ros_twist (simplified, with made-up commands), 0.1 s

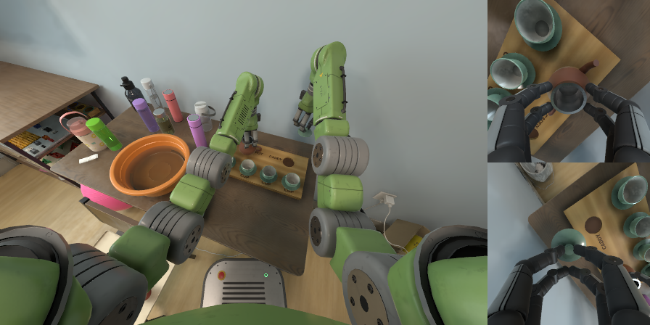R 641 -251 924, 0 0 -100, -62 79 0, 10, tips 18 -12 146, 18 14 147, -18 6 144, -18 -6 144. L 636 -20 845, 0 0 -100, 97 23 0, 51, tips 18 33 146, 18 -34 147, -18 -34 146, -18 34 146. Base. Head 0 53. Camera 109 -1 1383, 60 0 -80, 0 -100 0

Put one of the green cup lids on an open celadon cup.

right_twist: {linear: {x: 0.000, y: 0.000, z: 0.000}, angular: {x: 0.00, y: 0.00, z: 0.00}}
right_gripper: {position: 0.000}
right_thumb: {thumb_x: 0.000, thumb_y: 0.000, thumb_z: 0.000}
right_index: {index_x: 0.000, index_y: 0.000, index_z: 0.000}
right_middle: {middle_x: 0.000, middle_y: 0.000, middle_z: 0.000}
right_ring: {ring_x: 0.000, ring_y: 0.000, ring_z: 0.000}
left_twist: {linear: {x: -0.002, y: 0.000, z: 0.034}, angular: {x: 0.00, y: 0.00, z: 0.00}}
left_gripper: {position: 0.052}
left_thumb: {thumb_x: 0.000, thumb_y: 0.000, thumb_z: 0.000}
left_index: {index_x: 0.000, index_y: 0.000, index_z: 0.000}
left_middle: {middle_x: 0.000, middle_y: 0.000, middle_z: 0.000}
left_ring: {ring_x: 0.000, ring_y: 0.000, ring_z: 0.000}
cmd_vel: {linear: {x: 0.000, y: 0.000}, angular: {z: 0.00}}
head: {pan: 0.00, tilt: 0.00}
